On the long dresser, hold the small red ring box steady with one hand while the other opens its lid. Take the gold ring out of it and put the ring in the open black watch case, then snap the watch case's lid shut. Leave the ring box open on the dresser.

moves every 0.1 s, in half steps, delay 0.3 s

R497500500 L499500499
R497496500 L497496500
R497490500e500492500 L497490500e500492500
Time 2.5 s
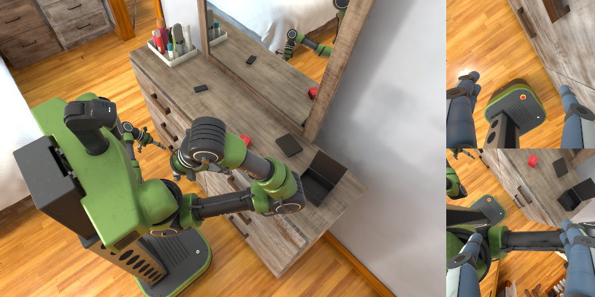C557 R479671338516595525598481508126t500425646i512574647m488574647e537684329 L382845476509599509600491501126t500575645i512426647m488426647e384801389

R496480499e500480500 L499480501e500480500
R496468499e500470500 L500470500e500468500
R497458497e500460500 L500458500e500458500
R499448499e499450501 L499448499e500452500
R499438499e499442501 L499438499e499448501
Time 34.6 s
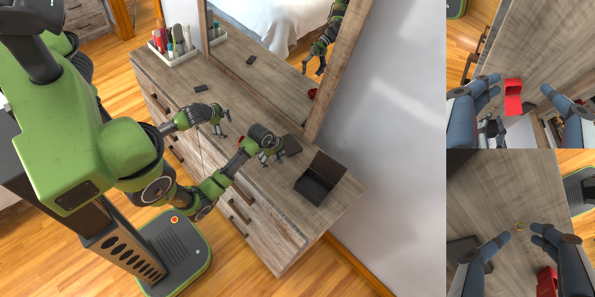C557 R544763402500600500405500467032t500475646i512524647m488524647e466733341 L496752442541591508535476591065t500542645i512460647m488460647e386737410

R496498499 L499500499
hold
hold
R497498500
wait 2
R499512499
R500524500
R500536500
R500534500
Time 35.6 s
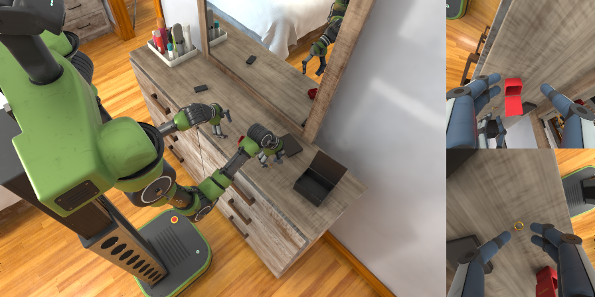C557 R544762402500600500405500467032t500475646i512524647m488524647e466733341 L496752442541591508535476591065t500542645i512460647m488460647e386737410

R499524501
R497512500
hold
hold
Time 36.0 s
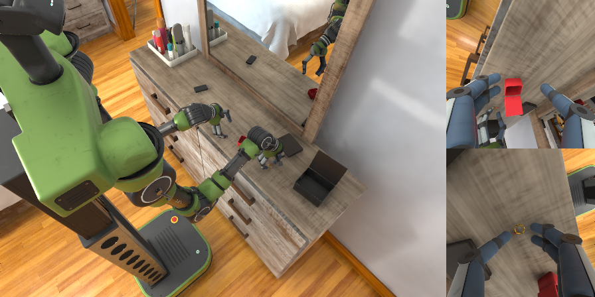C557 R544769402500600500405500467032t500475646i512524647m488524647e465734340 L496752442541591508535476591065t500542645i512460647m488460647e386737410

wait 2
R499502499
R499504499t500504500i500495500m500496500
R499504499t500505500i500494500m500495500
Rt500505500i500494500m500495500
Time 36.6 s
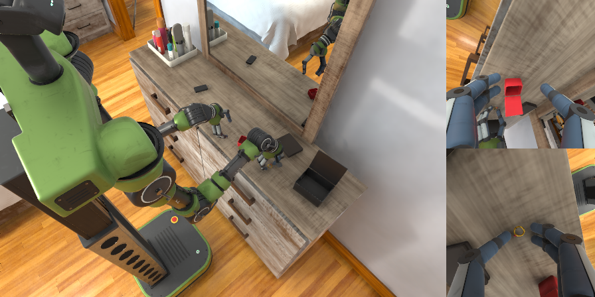C557 R544769402500600500405500467032t500475646i512524647m488524647e465734340 L496752442541591508535476591065t500542645i512460647m488460647e386737410

Rt500505500i500494500m500495500
Rt500505500i500494500m500495500
Rt500505500i500494500m500495500
R497500500t500505500i500494500m500495500
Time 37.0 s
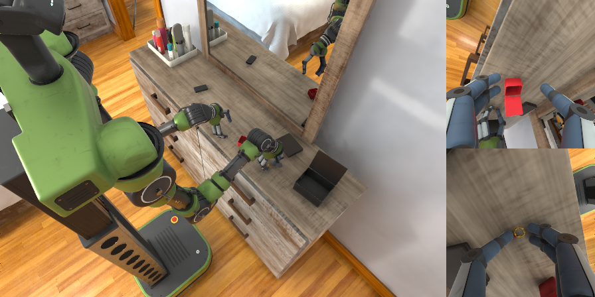C557 R544770402500600500405500467020t500481646i512517647m488519647e465734340 L496752442541591508535476591065t500542645i512460647m488460647e386737410

R497502500t500505500i500494500m500495500
R499504499t500505500i500494500m500495500
R499506499t500505500i500494500m500495500
Rt500500499m500494500
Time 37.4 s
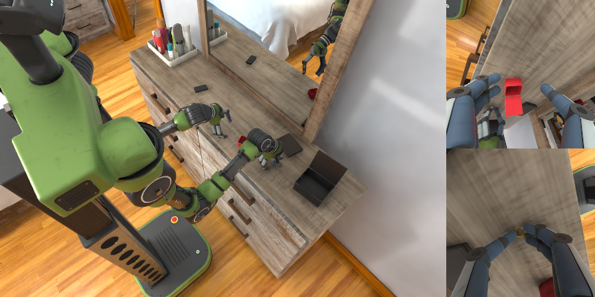C557 R544770402500600500405500467007t500487646i512511647m488513647e465734340 L496752442541591508535476591065t500542645i512460647m488460647e386737410

Rt500499500i500495499m500494500
R500506500t500503499i500496498m500498499
Rt500507498i500495497m500498498
R500504500t500510496i500492496m500496497
